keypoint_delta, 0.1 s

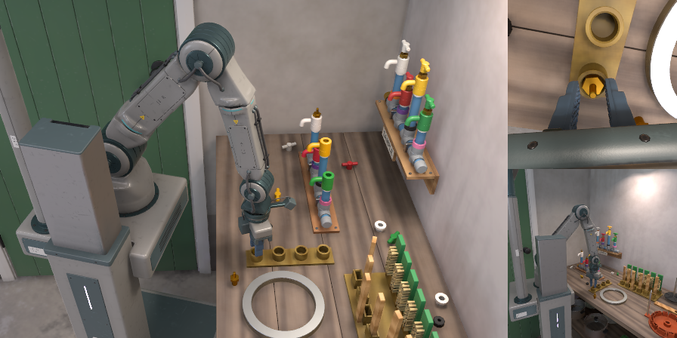R 16 1089 970, 1 100 0, 32 0 -95, 26. Base. Camera 1898, 1 64 76, 100 -1 0

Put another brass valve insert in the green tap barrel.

R500499501508500473492500523 B500500500
